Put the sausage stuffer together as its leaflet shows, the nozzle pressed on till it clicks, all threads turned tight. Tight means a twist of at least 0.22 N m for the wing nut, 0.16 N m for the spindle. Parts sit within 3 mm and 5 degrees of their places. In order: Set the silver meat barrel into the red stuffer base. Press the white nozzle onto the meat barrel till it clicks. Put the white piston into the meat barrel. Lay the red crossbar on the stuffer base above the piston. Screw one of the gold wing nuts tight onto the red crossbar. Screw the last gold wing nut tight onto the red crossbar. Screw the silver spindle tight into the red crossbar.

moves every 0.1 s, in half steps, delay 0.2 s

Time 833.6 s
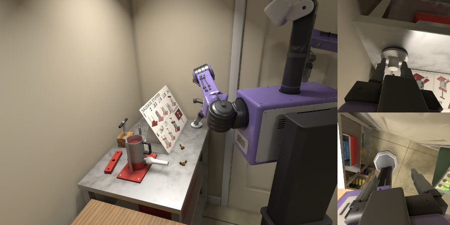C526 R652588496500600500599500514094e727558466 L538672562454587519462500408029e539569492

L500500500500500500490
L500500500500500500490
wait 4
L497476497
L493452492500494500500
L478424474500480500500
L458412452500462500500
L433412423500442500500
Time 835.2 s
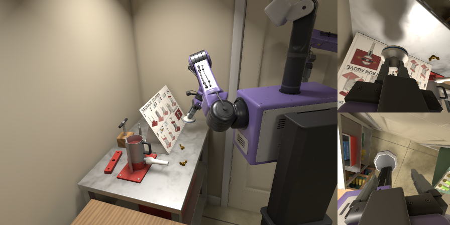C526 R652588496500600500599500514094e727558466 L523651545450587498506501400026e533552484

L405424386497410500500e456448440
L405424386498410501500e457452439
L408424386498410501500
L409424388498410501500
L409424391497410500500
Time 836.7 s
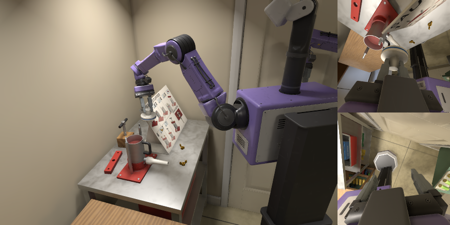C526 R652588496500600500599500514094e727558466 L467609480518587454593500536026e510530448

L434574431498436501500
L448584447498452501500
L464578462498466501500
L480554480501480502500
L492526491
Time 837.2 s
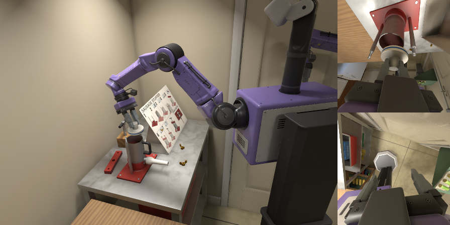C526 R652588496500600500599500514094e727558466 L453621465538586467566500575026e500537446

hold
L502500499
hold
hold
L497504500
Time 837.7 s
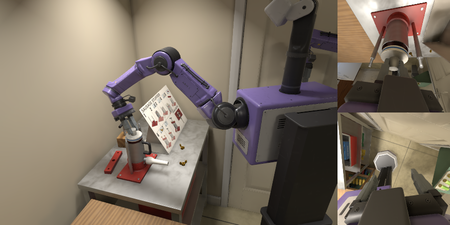C526 R652588496500600500599500514094e727558466 L452626463539587470561500579026e496540446

L497510500
L497514500
L498518501
L498526501
L500534500
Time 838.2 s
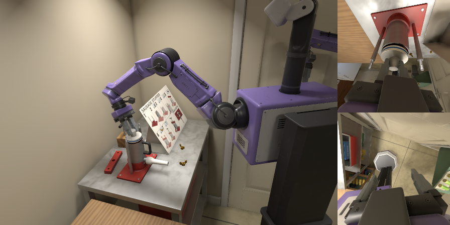C526 R652588496500600500599500514094e727558466 L451628463539587469561500579026e496541446

L500540500
L500542500
L500534500
L500526500
hold
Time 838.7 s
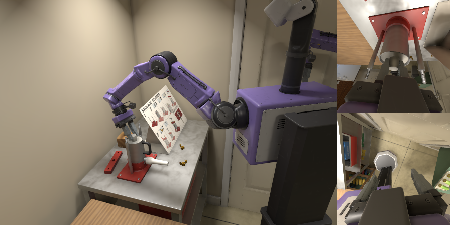C526 R652588496500600500599500514094e727558466 L451635463539587469561500579026e494544447

hold
hold
L500504500
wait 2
L500502500500500500514
L500500500
hold
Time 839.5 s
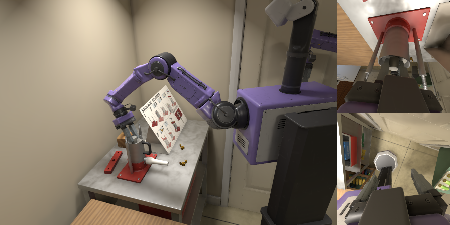C526 R652588496500600500599500514094e727558466 L451637463539587469561500579026e493545448

L500490500
L500470500
L500444500
L494426502501490502500
L488422505502476506500
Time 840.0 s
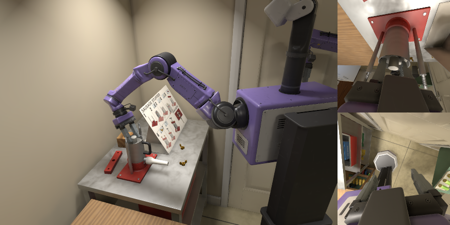C526 R652588496500600500599500514094e727558466 L451636463539587469561500579040e493545448

L478446511505454509500
L468476515506436513500
L459502517506424516500
L452516518506418519526
L449520518503416521500
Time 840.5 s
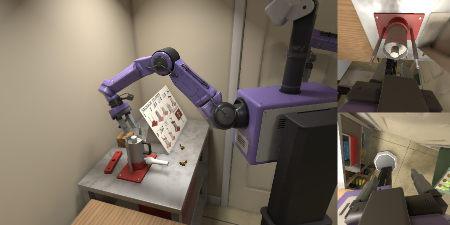C526 R652588496500600500599500514094e727558466 L448624465540589480544501590040e495540445

L449520518501414523500
L451518517499414523500
L449518515496414522500
L448520514494414521500
L447522512492416521500
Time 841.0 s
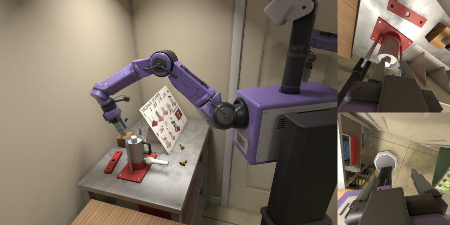C526 R652588496500600500599500514094e727558466 L438628469532595504486501599061e494542445

L448530511489416518500
L450542510488418516500
L451568508486418515500
L453596507485422513500
L454622506484424512500
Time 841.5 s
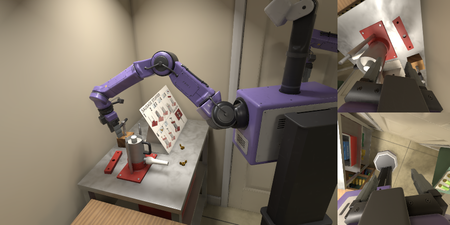C526 R652588496500600500599500514094e727558466 L427633471514598511432501573066e495544451

L456634504484428509500
L464624502485436508500
L472602501488450505500
L484564500493468504500
hold
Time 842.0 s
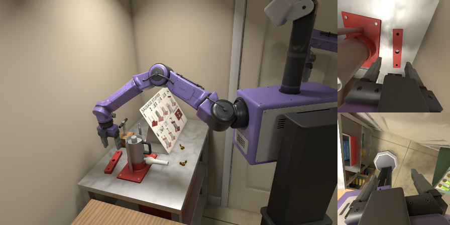C526 R652588496500600500599500514094e727558466 L418656472502600503404501528066e490560460

hold
hold
L500500500
hold
hold
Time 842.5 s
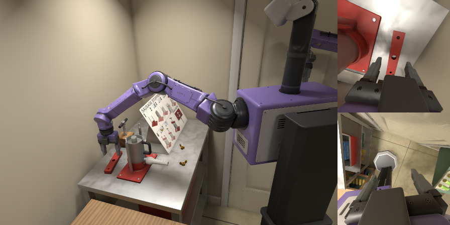C526 R652588496500600500599500514094e727558466 L416664472500600500401500514066e488567462

L500514503
L500528503
L498546504
L498554504
L497556503
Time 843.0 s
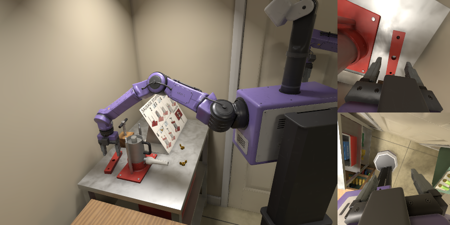C526 R652588496500600500599500514094e727558466 L416665473500600500401500514066e488568462

L498552501
L500540500
L502524499
L503512500
hold
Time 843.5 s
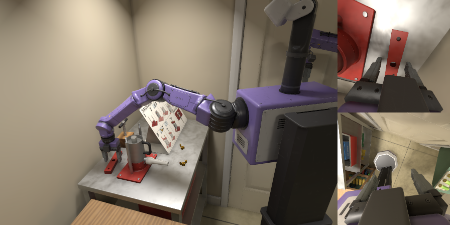C526 R652588496500600500599500514094e727558466 L416676473501600500401501514066e485576462

hold
L500500500500500500460
L500500500500500500460
L500498500500500500460
L500498500500500500465
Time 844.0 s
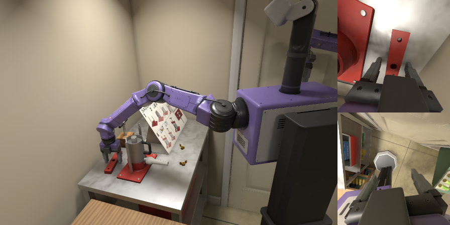C526 R652588496500600500599500514094e727558466 L416678473500600500401500514061e485577462

hold
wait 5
L502472499
L504444499e516462510
L513402497498502501500e531426510
L526368493498504501500e543402510
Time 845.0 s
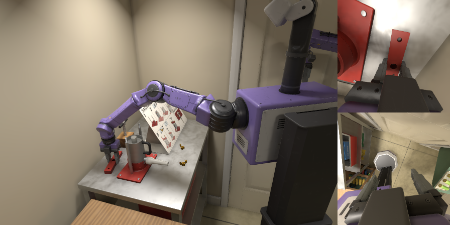C526 R652588496500600500599500514094e727558466 L416677473501600500401501514036e485576462

L540348488498506501500
L549340486500508500500
L555342484500508500500
L559346483500510500500
L569354479500512500500
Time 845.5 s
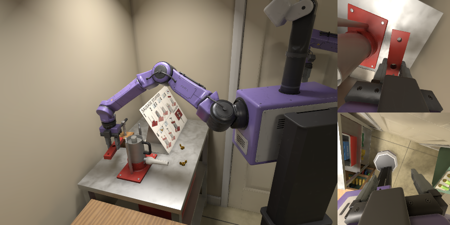C526 R652588496500600500599500514094e727558466 L422651472500600500402500517036e494557464

L581362477500512500500
L595382475499514498500e602416482
L601406473499516498500e603428484
L597442474499516498500
L582472478500514500500
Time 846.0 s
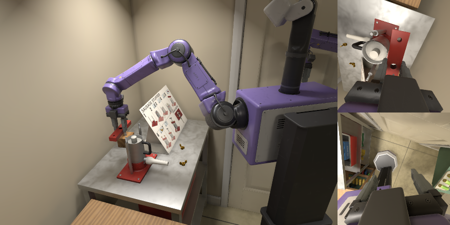C526 R652588496500600500599500514094e727558466 L437624467500600500403500525036e512536460

L553490485
hold
hold
hold
hold
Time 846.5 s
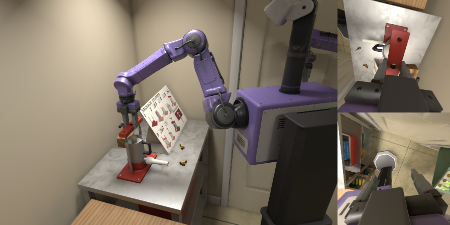C526 R652588496500600500599500514094e727558466 L450620464500600500405500532036e525528458

hold
hold
hold
L504494499
hold
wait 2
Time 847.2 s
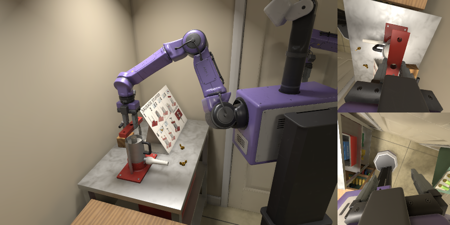C526 R652588496500600500599500514094e727558466 L450620464500600500405500532036e526528458

hold
L504498499
L506502498502500499500
L506506498
L504506499
L504506499
L504508499
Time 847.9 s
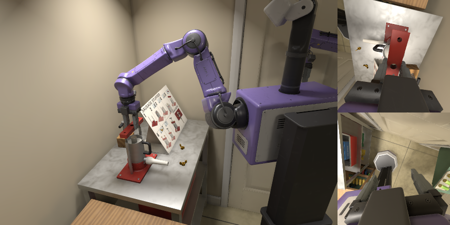C526 R652588496500600500599500514094e727558466 L450621464501600500405500532036e526528458

L504508499
L503508500
L502508499
L502508499
L502508499
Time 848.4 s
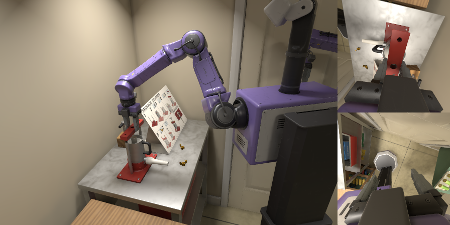C526 R652588496500600500599500514094e727558466 L451623464501600501405500532036e525529458

L503508500
L503508500
L503508500
L502508499
L502508499
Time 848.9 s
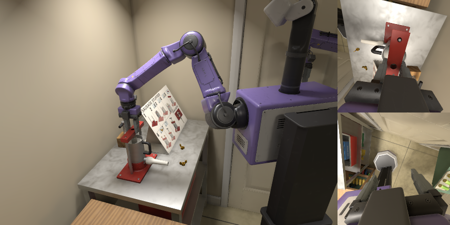C526 R652588496500600500599500514094e727558466 L451626464501600501405501532036e523530459

L502508499
L502506499
hold
L503504500
L503504500499500498500
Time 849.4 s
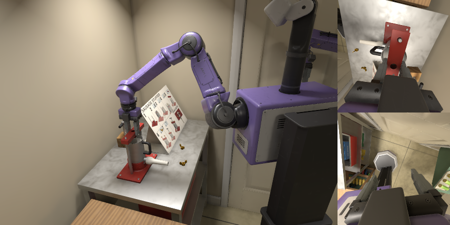C526 R652588496500600500599500514094e727558466 L451628464500600501405500532036e522530459

L500496500500500500500 B500500500
L502496499
L502496499500500500500
hold
hold
hold
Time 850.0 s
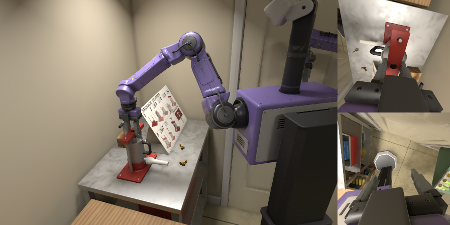C526 R652588496500600500599500514094e727558466 L451628464500600501405500532036e523530459

L502500499500500500518
hold
hold
hold
hold
L500500500
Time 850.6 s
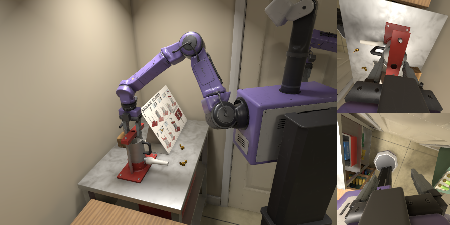C526 R652588496500600500599500514094e727558466 L451628464500600501405500532054e522530459

hold
L504482502500502500500
L507460502
L525444513500512500500
L549440526500522500500
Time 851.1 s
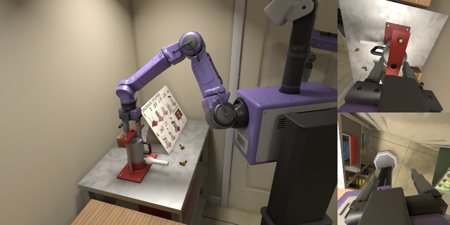C526 R652588496500600500599500514094e727558466 L451627464501600500406500533054e523530459

L584460544500536500500
L610486558499546498494
L622522566499552498500
L623550567499554498500
L621574564500554500500
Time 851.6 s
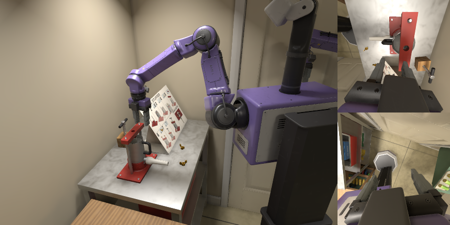C526 R652588496500600500599500514094e727558466 L465619471500600500414500551048e535525456

L616590563500552500500e546510519
L614598560500550500500e535514525
L614600560500550500500e524518530
L614602560500550500500e516520531
L614600560502550499500e512524535
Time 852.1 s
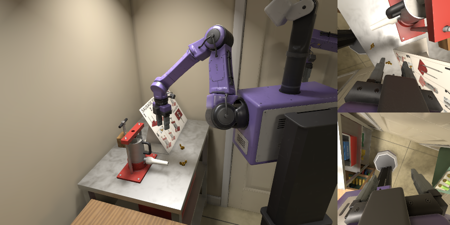C526 R652588496500600500599500514094e727558466 L489635484500600499439501579048e548526459

L614600560502550499500
L611598560502548499500
L601590555502544499500
L585576545502536499500
L559552531502524499500
